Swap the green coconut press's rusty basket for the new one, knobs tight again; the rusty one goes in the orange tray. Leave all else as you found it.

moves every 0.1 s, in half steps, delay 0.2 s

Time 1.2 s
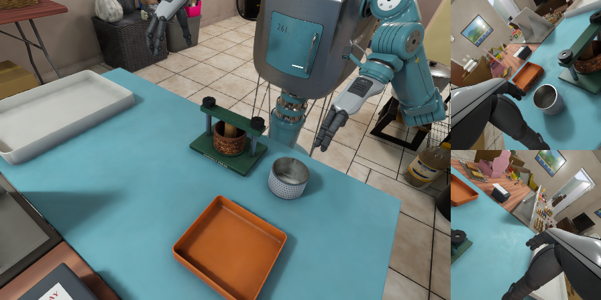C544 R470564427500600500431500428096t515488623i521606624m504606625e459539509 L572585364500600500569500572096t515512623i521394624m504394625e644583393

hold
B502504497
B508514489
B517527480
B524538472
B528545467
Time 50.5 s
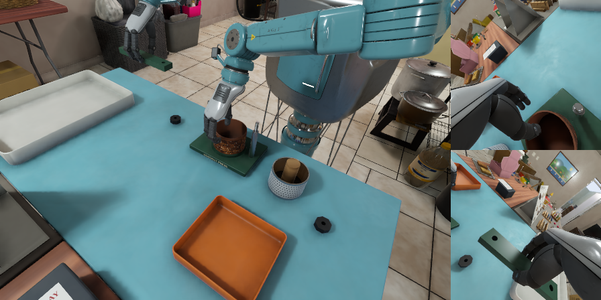C544 R447575434500600500445500417029t516524624i521568625m504569625e476519525 L507599379515597521553474581043t515482625i521424626m503424626e566520345

hold
L502520498502500500500t500495500i500507500m501506500
L502540498
L502550498t500495500i500507500m500506500
L500542500t500495500i500507500m500506500
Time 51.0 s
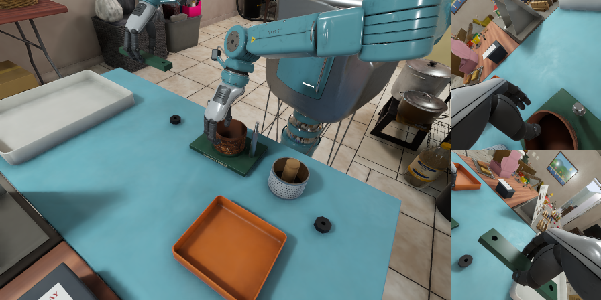C544 R447575434500600500445500417029t516524624i521568625m504569625e476520525 L507602379514597522553474581038t515480625i521428626m504426626e566523345

L500526500t500495500i500507500m500506500
Lt500495499i500507499m500507499
Lt500495499i500507499m500507499
Lt500495500i500506500m500506500
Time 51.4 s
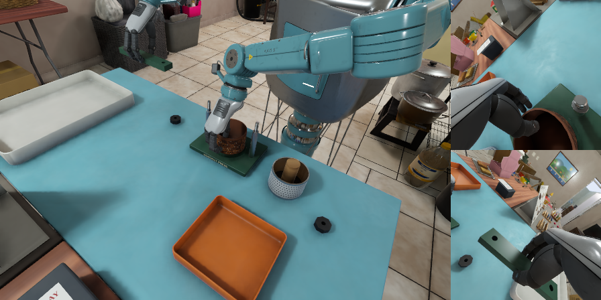C544 R447575434500600500445500417029t516524624i521568625m504569625e476520525 L507609379514596522553474581024t515475625i521436626m504434626e565527345

Li500505500m500505500
Lt500497500i500505500m500505500
Lt500496500i500506500m500506500
Lt500495500i500505500m500505500
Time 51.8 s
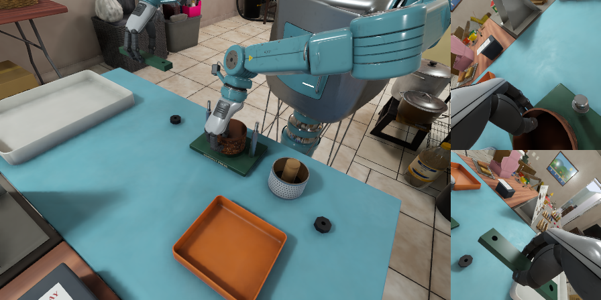C544 R447575434500600500445500417029t516524624i521568625m504569625e476520525 L507609379514597522553474581013t516470624i521443626m504441626e565527345

Li500504500m500506500
Lt499495500
Lt499495500
Lt500495500
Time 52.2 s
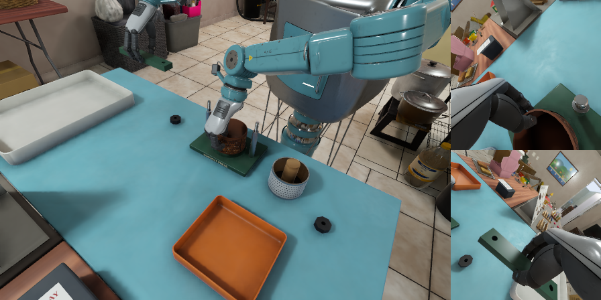C544 R447575434500600500445500417029t516524624i521568625m504569625e476520525 L507609379514597522553474581002t516465624i522448626m504448626e565527345

Lt500496499i499505498m500503499
Lt501489496i498511496m500505497
Lt502482492i498515494m501508496
L502498502t503480491i498515493
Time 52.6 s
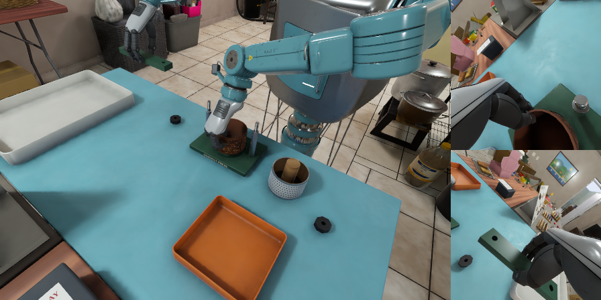C544 R447575434500600500445500417029t516524624i521568625m504569625e476520525 L507609379514597522553474581000t515462625i521450626m504449626e565527345

L502486502t503479491i499515493m501508496
L500466502i497514494
L500438500e509460496
L500412500t503479492e513444497
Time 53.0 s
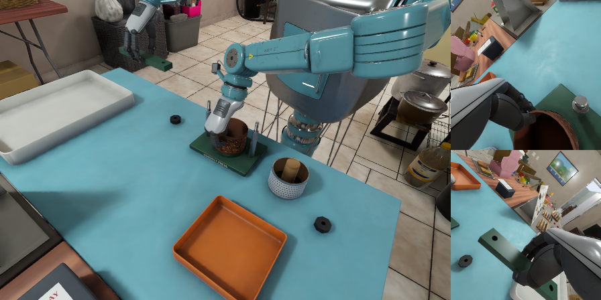C544 R446575434500600500445500417029t516524624i521568625m504569625e476520525 L507606379514597522553474581000t515462624i521451625m505451625e565525345

L500388498e519436496
L500376492e526434495
L499384463e537442487
L498408430
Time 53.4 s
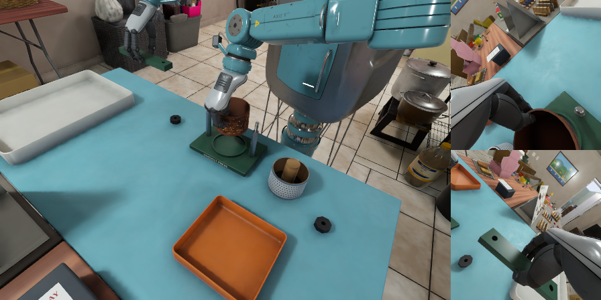C544 R447575434500600500445500417029t516524624i521568625m504569625e476520525 L507585378514597522553474581000t515462624i520451625m505452625e569513344

L499452398
L498496379
L498526371
L498540373e532532474
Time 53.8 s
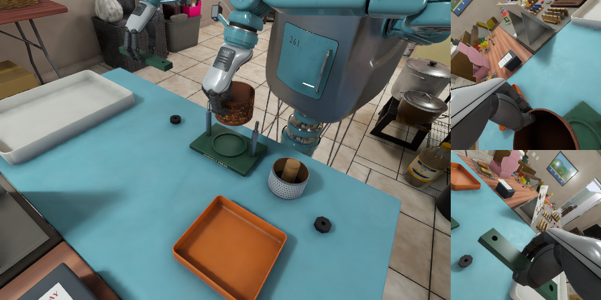C544 R447575434500600500445500417029t516524624i521568625m504569625e476520525 L506574359514597522553474580000t515462624i520451625m505452625e579510338

L497548375e522534480
L497550377m500505497e515538485
L499552377e506540489
L498552379e497540495
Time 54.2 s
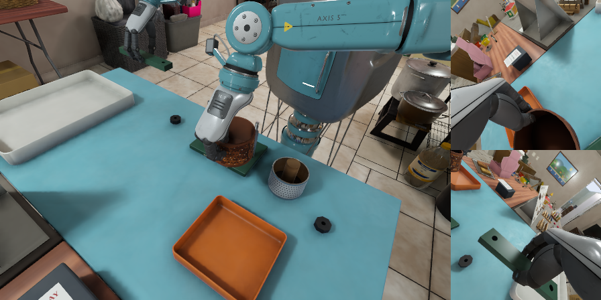C544 R447575434500600500445500417029t516524624i521568625m504569625e476520525 L505583333515596522553473580000t515462624i520451625m505452625e584517333

L497556385e485544503
L497560397
L498558430
L499550463
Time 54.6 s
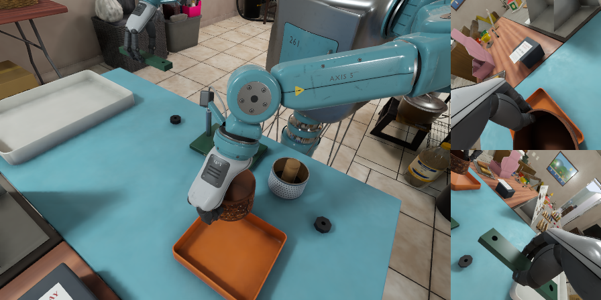C544 R447575434500600500445500417029t516524624i521568625m504569625e476519525 L505595309515596522553473580000t514462624i520451625m505451625e581527333

L498528487
L498510500
L498500502
hold
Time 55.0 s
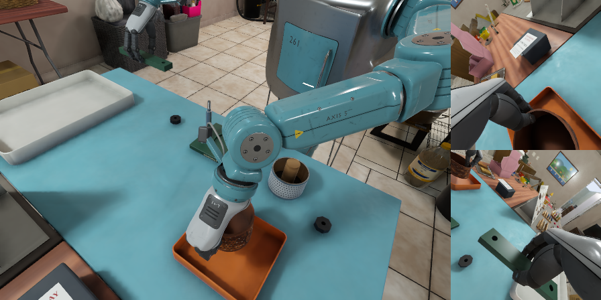C544 R447575434500600500445500417029t516524624i521568625m504569625e476519525 L505602304514597522553474580000t514462624i520451625m505451625e579532335

hold
L498510498505502513500
L497522495510502522500
L501538494509502518500
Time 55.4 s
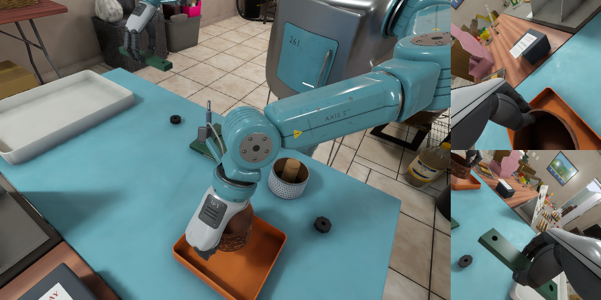C544 R446575434500600500445500417029t516524624i521568625m504569625e476519525 L504602304511597523555475580000t514462624i520451625m505451625e580532334

L498544498
L500540500
L500526502
L502512500
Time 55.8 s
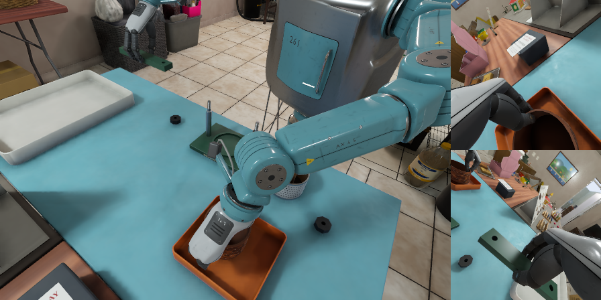C544 R447575434500600500445500417029t516524624i521568625m504569625e476519525 L503610303504596526557476578000t514462624i520451625m505451625e583537333

L500504500
Lt504478491m500505498
hold
hold
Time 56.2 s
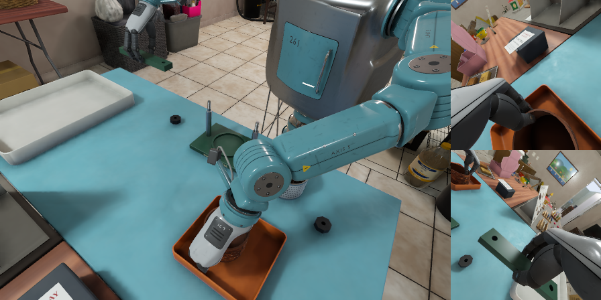C544 R446575434500600500445500417029t516524624i521568625m504569625e476519525 L503613303504596526557476578000t514462624i520451625m504451625e582539334

Lt502489496i500507497m500503498
Lt501500500i500499500m501500500
Lt500501500m500499500
Lt500501500i500498501m500498500
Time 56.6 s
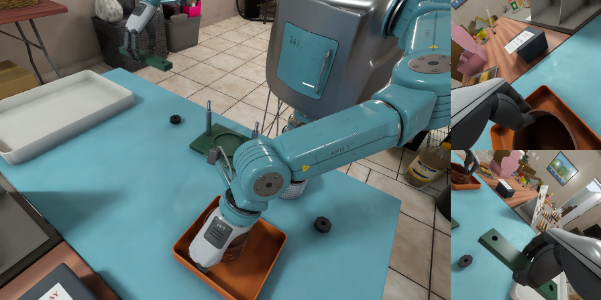C544 R447575434500600500445500417029t516524624i521568625m504569625e476519525 L503613303504596526557476579000t514463624i520452625m504451625e582539334

Lt500500499i500496501m500497500
Lt500501499i499494501m500496500
Lt501506499i500486500m500490500
Lt501507500i500485500m500491500
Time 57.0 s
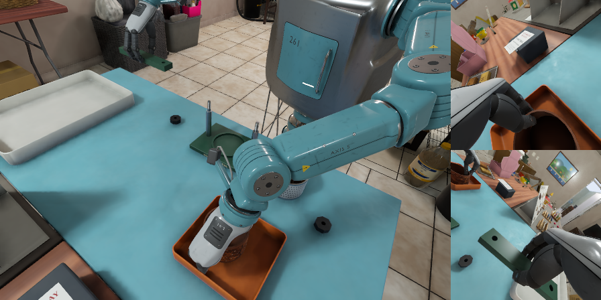C544 R447575434500600500445500417029t516524624i521568625m504569625e476519525 L503612303504596526557476578001t514466624i520450625m504448625e582539334

Lt501504500i502486500
Lt500499500i501496499
L500486500t500497501i501502500
L500458500t500497500m500499500
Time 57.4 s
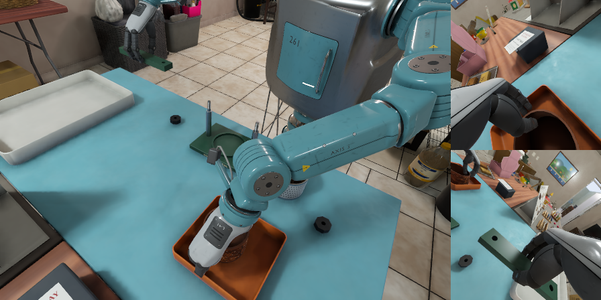C544 R447575434500600500445500417029t516524624i521568625m504569625e476519525 L503612303504596526557476578018t515471624i521435626m504440625e582539334

L507424506500496500500e522452484
L523400517500492498500e537430479
L547412538501484496500
L577450565501472494500
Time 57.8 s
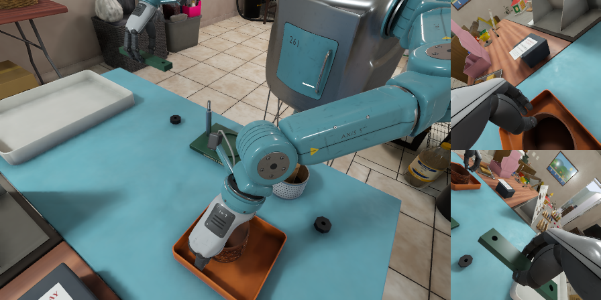C544 R446575434500600500445500417029t516524624i521568625m504569625e476520525 L505599305503596526555476580014t515468624i521439626m504439625e586530331

L598486579504464493500
L605498585504462491500
L607502587504462491500e569482490
L607502587504460489500e560484494
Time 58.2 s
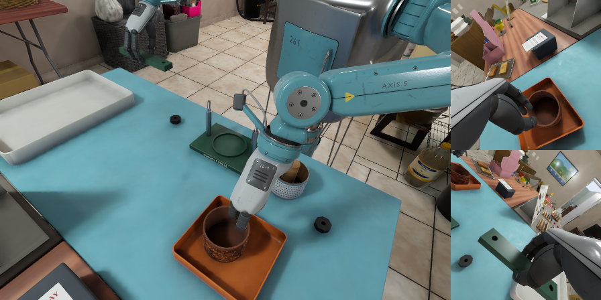C544 R447575434500600500445500416029t516524624i521568625m504569625e476519525 L523592319501596528534473590014t515468624i521439626m504439625e603523326

L605502587506460489500e552494496
L603506584506462489500e547502498
L584518568504470491500e531508498
L552532543504482493500e513512498
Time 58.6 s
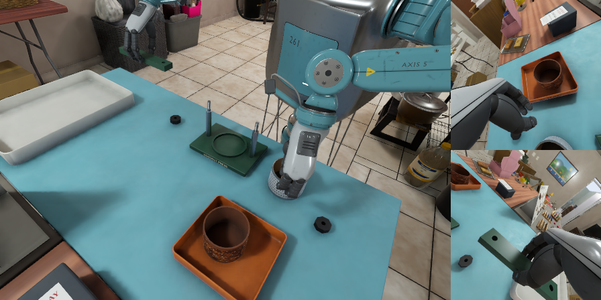C544 R447575434500600500445500417029t516524624i521568625m504569625e476520525 L545593337499595530507470595014t515468624i521439626m504439625e615521325

L524536521503492495500e500512498
L509520506502496498500
L502506502
hold
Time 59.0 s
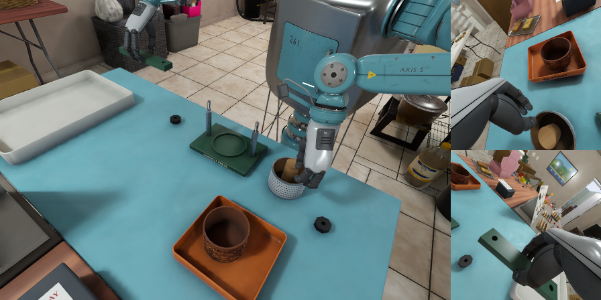C544 R446575434500600500445500417029t516524624i521568625m504569625e476519525 L552598343499595532497468595014t515468624i521439626m504439625e617523325

hold
L500526500
L500550500
L500560500
L500552498
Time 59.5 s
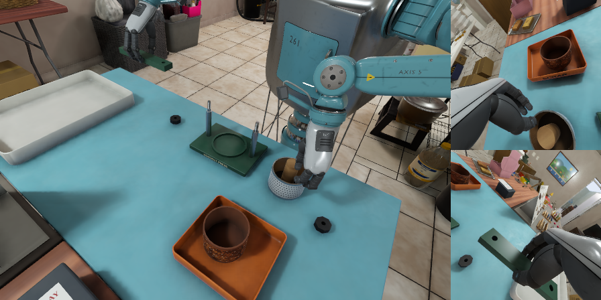C544 R447575434500600500445500417029t516524624i521568625m504569625e476519525 L552600343499595532497468595014t515468624i521439626m504439625e616524325

L500546500
L500538500
L502524500
hold
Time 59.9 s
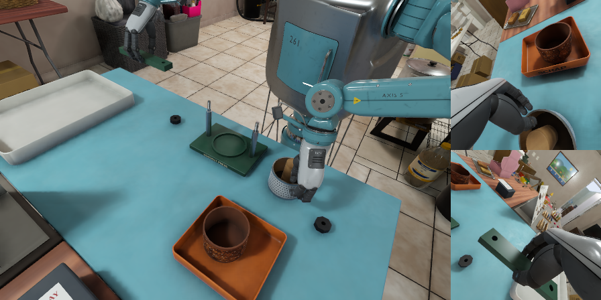C544 R447575434500600500445500417029t516524624i521568625m504569625e476519525 L552612343499595532497468595014t515468624i521439626m504439625e613530325

hold
hold
Lt500499501i500503500m500502501
L500500500t500497501i500506500m500504501
Lt500496500m500505500
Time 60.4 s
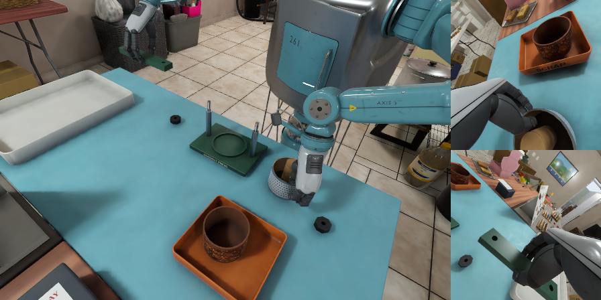C544 R447575434500600500445500417029t516524624i521568625m504569625e476519525 L552614343499595532497468595014t515468624i521439626m504439625e613531325

Lt500494500i500506500m500506500
Lt500494500i500506500m500506500
Lt500495500m500506500
Li500501499
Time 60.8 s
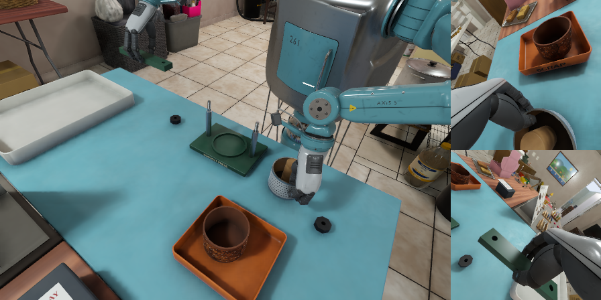C544 R447575434500600500445500417029t516524624i521568625m504569625e476519525 L552614343499595532497468595002t515462625i521446626m504445626e613531325

Lt501491497i500507497m500502498
Lt502483493i499511495m500504496
Lt503478490i499515493m500506495
Lt502480491m500507496
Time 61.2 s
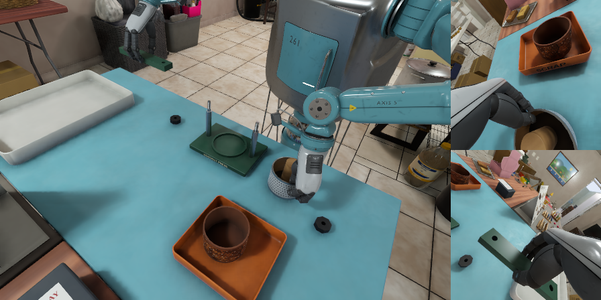C544 R447575434500600500445500417029t516524624i521568625m504569625e476519525 L552614343499595532497468595000t515460624i521447626m504447625e613531324

Li498515494
hold
Lm501507497
L500496500
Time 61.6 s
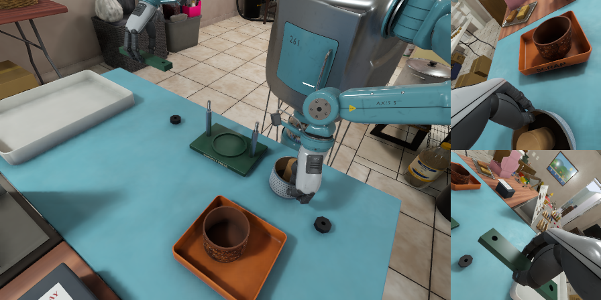C544 R447575434500600500445500417029t516524624i521568625m504569625e476519525 L552614343499595532497468595000t515460624i522449626m504447625e613531325

L500484500e500486500
L500468500
L498444502
L495420503500502498500
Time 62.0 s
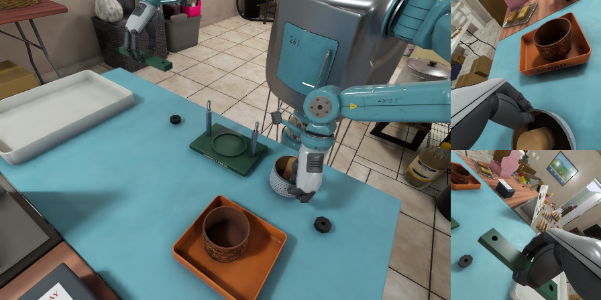C544 R446575434500600500445500417029t516524624i521568625m504569625e476520525 L552611343499595532497468595000t515460624i521449626m504447625e613529324

L488398510500506498500
L476386519500510500500e491448506
L461386529500514500500e476442507
L449394539500520500500e454442513
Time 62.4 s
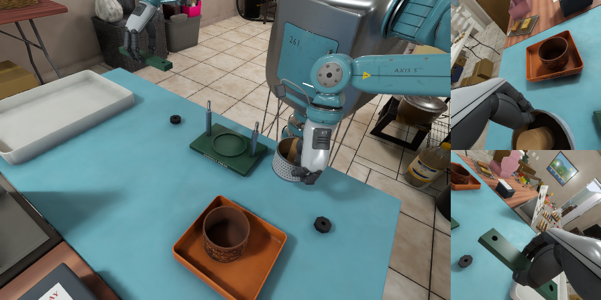C544 R447575434500600500445500417029t516524624i521568625m504569625e476520525 L549592345500595531501469595000t515460624i521449626m504447625e614521325

L432414553500526500500
L417438565500532500500
L405468574500536500500
L400488578500538500500
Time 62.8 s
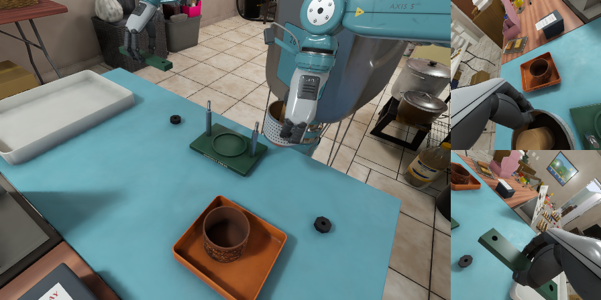C544 R447575434500600500445500417029t516524624i521568625m504569625e476520525 L536574355505595530518470594000t515460624i521449626m504447625e601510329

L398500577502538500500e395496544
L403506574502536500500e402500549
L415530564502532500500e415514546
L434558552502526500500
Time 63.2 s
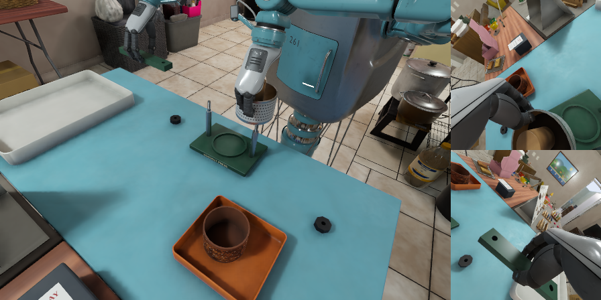C544 R446575434500600500445500417029t516524624i521568625m504569625e476519525 L516573371514595527542469586000t515460624i521449626m504447625e579509338

L461580529502514500500
L483588511502506500500
L496592499t504480492
L500588500e492546498
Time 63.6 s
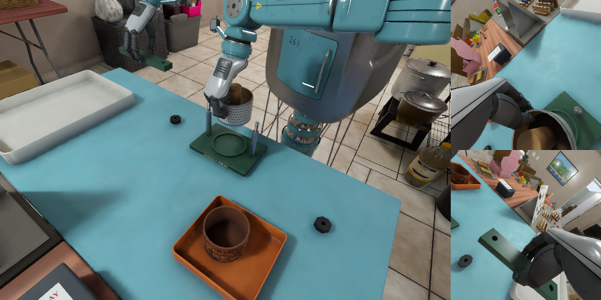C544 R446575434500600500445500417029t516524624i521568625m504569625e476520525 L507588379518595526552468579000t515460624i521449626m504447625e569517343

L502574500e491538502
L500556498e493528503
L500530498
hold
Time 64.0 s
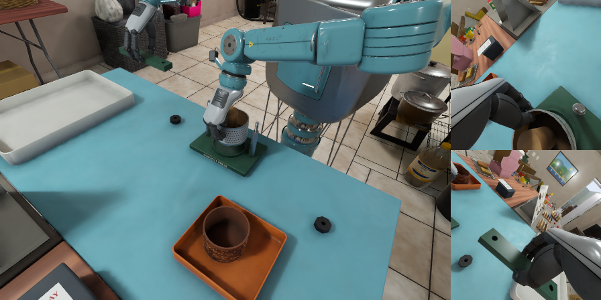C544 R446575434500600500445500417029t516524624i521568625m504569625e476520525 L507603379518595526552468579000t515460624i521449626m504448625e566526344

hold
L502498500
hold
L500504500500500502500
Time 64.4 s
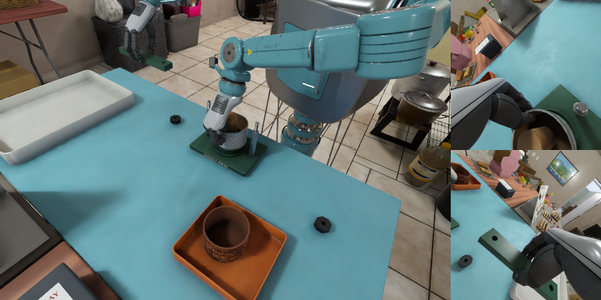C544 R447575434500600500445500417029t516524624i521568625m504569625e476520525 L507605379518595526552468579000t515460624i521449626m504448625e566526344

L498514500496500507500
L500522500496500509500
L500522500
L500514500
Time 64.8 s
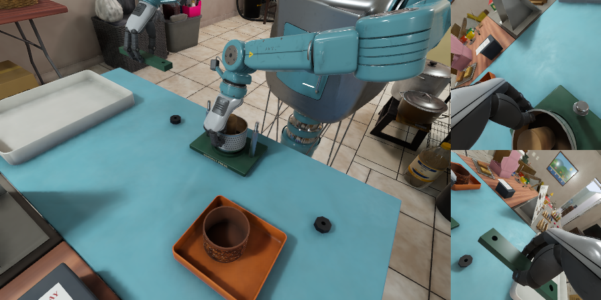C544 R446575434500600500445500417029t516524624i521568625m504569625e476520525 L506608379514596524554472580000t515460624i521449626m504448625e566528344

L500506500
hold
Lm500505498
hold
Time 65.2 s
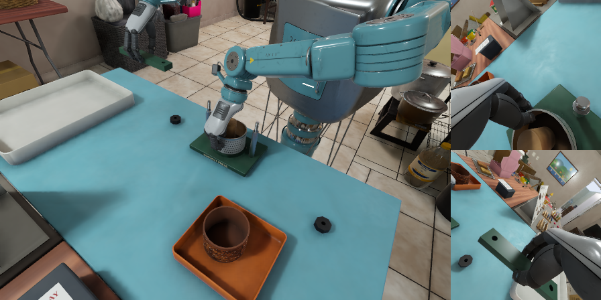C544 R447575434500600500445500417029t516524624i521568625m504569625e476520525 L506610379513596524554473580000t515460624i521449626m504448625e566529344

L500502500t502484494i499511495m500504498
Lt501495498i500504498m500501499
Lt500501500i500499500m500499500
Lt500501500i499498500m500498500
Lt500501500i500498500m500498500
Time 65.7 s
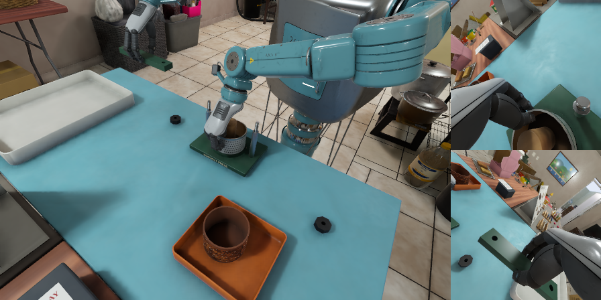C544 R447575434500600500445500417029t516524624i521568625m504569625e476520525 L506610379513596524554473580000t515461624i522449625m504448625e566529344

Lt500502500i500497500m500497500
Lt500505500i500492500m500494500
Lt500506500i500491500m500494500
Lt500504500i500494500m500495500
hold
